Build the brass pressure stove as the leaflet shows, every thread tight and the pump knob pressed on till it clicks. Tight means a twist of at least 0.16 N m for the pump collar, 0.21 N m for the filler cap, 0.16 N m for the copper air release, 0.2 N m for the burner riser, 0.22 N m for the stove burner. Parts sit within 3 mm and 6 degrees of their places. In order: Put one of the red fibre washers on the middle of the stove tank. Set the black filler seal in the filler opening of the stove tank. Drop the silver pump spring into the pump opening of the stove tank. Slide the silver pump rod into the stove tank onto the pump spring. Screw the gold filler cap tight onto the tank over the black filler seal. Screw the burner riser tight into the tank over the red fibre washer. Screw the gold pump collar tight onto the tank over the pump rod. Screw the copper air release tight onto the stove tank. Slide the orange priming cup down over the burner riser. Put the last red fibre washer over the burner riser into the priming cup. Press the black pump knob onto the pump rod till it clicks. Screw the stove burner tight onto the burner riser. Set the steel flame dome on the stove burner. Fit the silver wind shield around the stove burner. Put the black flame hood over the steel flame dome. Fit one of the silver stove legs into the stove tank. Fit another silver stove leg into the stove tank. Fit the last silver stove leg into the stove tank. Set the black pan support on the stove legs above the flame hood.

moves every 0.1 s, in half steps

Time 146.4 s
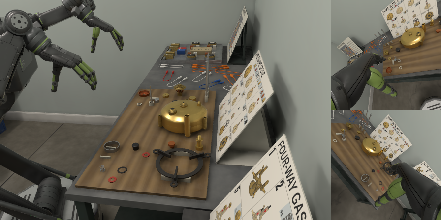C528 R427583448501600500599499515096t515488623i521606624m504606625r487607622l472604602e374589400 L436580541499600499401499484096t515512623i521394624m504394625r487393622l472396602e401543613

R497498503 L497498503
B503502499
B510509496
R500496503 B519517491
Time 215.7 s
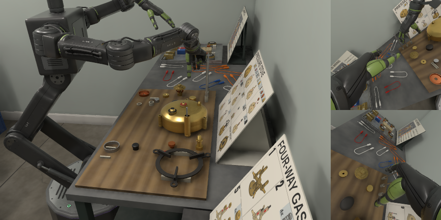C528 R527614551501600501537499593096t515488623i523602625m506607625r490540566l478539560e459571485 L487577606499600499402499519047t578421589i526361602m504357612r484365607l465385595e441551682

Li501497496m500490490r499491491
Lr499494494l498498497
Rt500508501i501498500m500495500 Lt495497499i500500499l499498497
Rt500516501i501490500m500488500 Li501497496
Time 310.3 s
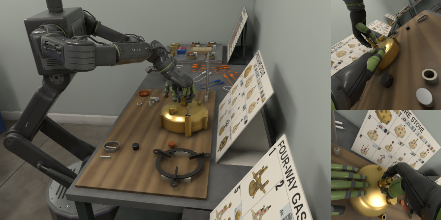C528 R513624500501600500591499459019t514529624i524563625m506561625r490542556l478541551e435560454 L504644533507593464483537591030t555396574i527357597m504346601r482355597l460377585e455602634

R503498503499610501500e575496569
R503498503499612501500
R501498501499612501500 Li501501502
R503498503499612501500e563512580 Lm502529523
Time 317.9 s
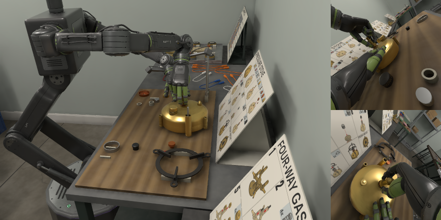C528 R514624500500600499468499405019t513529624i524563625m506563625r490542556l478542551e458559483 L504645534506593464483537591030t555396574i527356597m504346601r482355597l460377585e456602634

R501498499500612500500e530498580 Li500501500
R500498500500612500500 Li500501501
R499498499501594501500t506522493r499501499e519530560 Li500500499e503490487
R497498500503552500500
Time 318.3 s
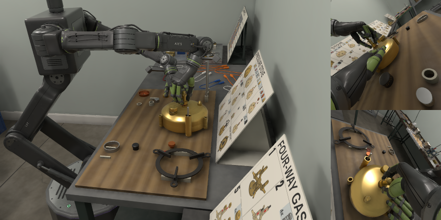C528 R515624500499600499413499450019t512530624i524563625m506564625r490543556l478542551e464562498 L504645534506593464483537591030t555396574i527357597m504346601r482355597l460377585e455601634

R499498501501516499500
Li500500498m501529523
Li500500498r501501501
Li500499497
Li501499496
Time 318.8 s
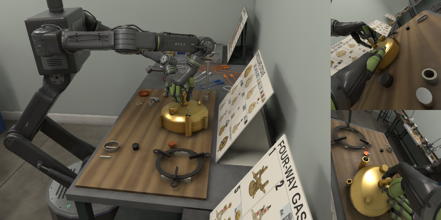C528 R515624500500600500412499452019t514530624i524564625m506564625r489543556l478542551e464562499 L504645534506593464483537591030t555396574i527357597m504346601r483355597l460377585e455601634

R499498499 Li501498495
Li501497494
Li500500501
Li499502504r500502502
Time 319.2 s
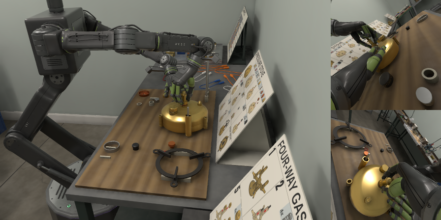C528 R515624500500600500412499452019t514530624i524564625m506564625r489543556l478542551e464562499 L504645534506593464483537591031t555396574i528354592m505345600r483355597l460377585e455601634

Li499502504
Rt504519494i499491497m500492497 Li500502502m501530523
R499498499500496500500t502508498i499496499m500497499 Li500501501
R499500499500488500500t500499500i500501500m500501500 Li500501501r500502503
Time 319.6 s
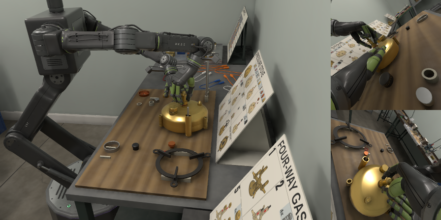C528 R515624500500600500413499451020t514529624i524564625m506564625r489543556l478542551e464562498 L504645534506593464483537591030t555396574i527356596m505346601r483355597l460377585e455601634

R499500499500458500500t500497500i500503500m500503500 Lm500530523
R499500499500420500500t500496500i500505500m500505500
R499498499500400500500t500494500i500506500m500507500r500498504l500499503e481454449 Li500501501
R497498500500396500500t501496500m500504500r500499504 Lr500501501
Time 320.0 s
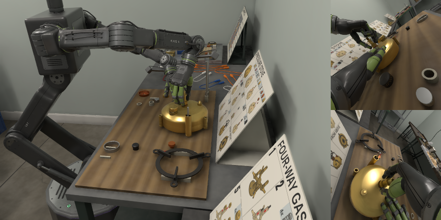C528 R514625500500600499447499415030t514524624i524569625m506570625r490542556l478541552e461556490 L504645534506593464483537591030t555396574i527356596m504346601r482355598l460377585e455601634

R499498501500396500500i500502500r500498507l501498506 Li500501502
R499498501500396500500l501499503 Lr500501501
R499498501500396500500r500500503l500500503e460468437 Lm501529523r500502502
R499500501500396500500r500500502l500500502 Li500500499
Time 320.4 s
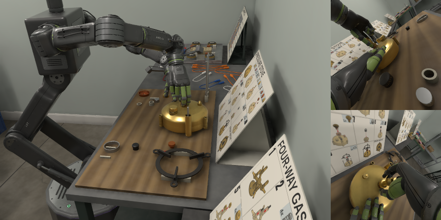C528 R514624500501600499523499403034t515522624i524571625m506571625r490541563l478540557e454549477 L504645534506593464483537591030t555396574i527356597m504346601r482355597l460377585e455601634

R499500501500396500500r500500502 Li500501500
R499500499500396500500 Li499500500
R499500499500394500500r500500502l501500501 Li500501502
R499498499500396500500
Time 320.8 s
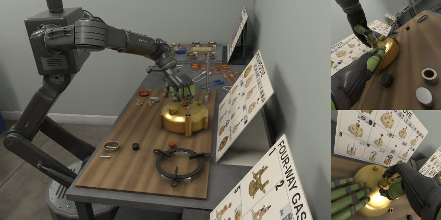C528 R513625500501600499585499447034t515522624i524571625m506571625r490540565l478540559e441548461 L504645534506593464483537591030t555396574i527356596m504346601r482355597l460377585e455601634

R500498500500404500500m501500500 Li500501501
R500498500503414500500l500499501 Li500502502
R501500499503422500500
R501498499501430501500 Li500501501
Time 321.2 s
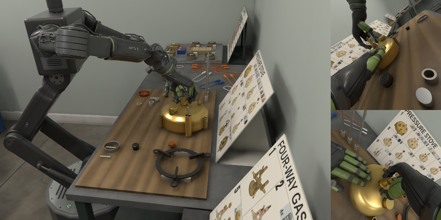C528 R512625500501600500599500511034t515522624i524571625m507571625r490540566l478539560e432551452 L504645534506593464483537591030t555396574i527356597m504346601r482355597l460377585e455601634

R501498499500436500500 Li500501501
R503498500501438499500e494526492
R503500500500438500500e498544493 Li500502502
R501500499500436500500e507558498
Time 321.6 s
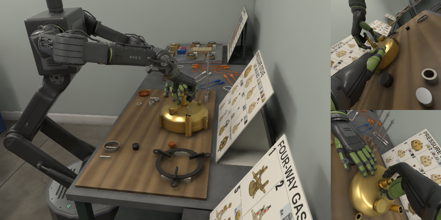C528 R512624499500600500584500555034t515522624i524571625m507571625r490540566l478539560e430556451 L504645534506593464483537591030t555396574i527356597m504346601r482355597l460377585e455601634

R500498500501434499500e513558503
R499498501501450499500
R500498503500476500500
R500498503500494500500
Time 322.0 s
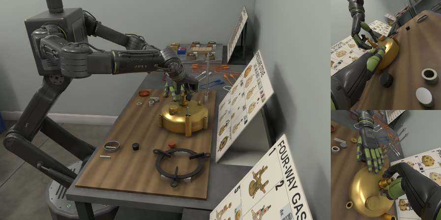C528 R513624499501600501560499580034t515522624i524571625m507571625r490540566l478539560e433564452 L504645534506593464483537591030t555396574i527357597m504346601r482355597l460377585e455602634

hold
Lr501502502
hold
R500498500t500507500i500493500m500493500
Rt500512500i500488500m500489500 Lm501529523
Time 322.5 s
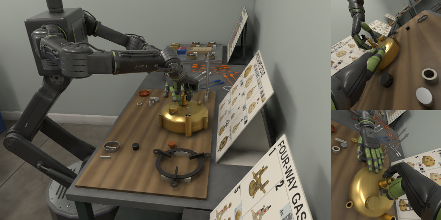C528 R513625499500600501560499580031t515524624i524569626m507570625r490540566l478539560e433564452 L504645534506593464483537591030t555396574i527357597m504346601r483355597l460377585e455602634

Rt500511500i500489500m500489500
Rt501505499i499498499m499499499r500500499l501500499
Rt502513495i498496497m499497497r500500497l501501498
Rt503522492i498492496m499493495l501500497
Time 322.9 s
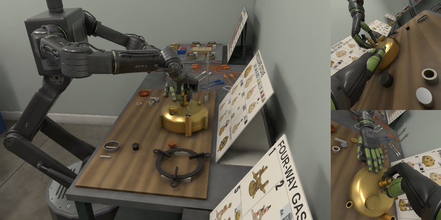C528 R513624499500600501560499580022t515528625i524564626m506565625r490540566l479539559e433564452 L504645534506593464483537591030t555396574i527357597m504346601r483355597l460377585e455602634

R500498500500506500500i499490496m500492496r500500497l501500497
R500498500500532500500t502521493i499488497m500490497r500500497l501500497
R500498500497556500500r500500497
R499498501499566499500r500500497l500500498
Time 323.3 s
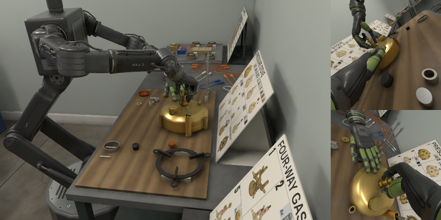C528 R512625499500600500576500565019t515530624i525564625m506564625r490540561l479539555e430562450 L504645534506593464483537591030t555396574i527357597m504346601r483355597l460377585e455602634

R499498501500568500500r500501497l500500498e493474496 Lr500502503
R499498501501568501500
R500500503500568500500i497489496r500501497l500501498e506478505
R500500503500574500500 Li500502502r500501502
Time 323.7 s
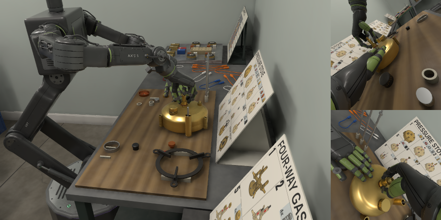C528 R512625500500600500596500528019t514530624i525564625m506564625r490541559l479539553e430558450 L504645534506593464483537591030t555396574i527357597m505346601r482355598l460377585e455601634

R501498501500582500500 Lr500501501
R501498501500588500500t504521493r500501499l500501499 Lr500500501
R500498500500598500500e555494544 Li499502503
R500498500500604500500
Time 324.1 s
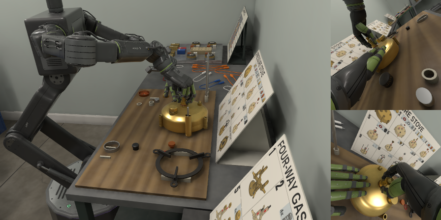C528 R513625500501600500591499458019t514530624i524564625m506564625r490542557l478541551e438557456 L504645534506593464483537591030t555396574i527357597m504346601r482355597l460377585e455601634

R501498501499608501500 Lr500501501
R500498500499608501500e567506573 Li500502502r500502502
R501498499499608501500 Li500501502r500501501
R501498499500608500500e554512575
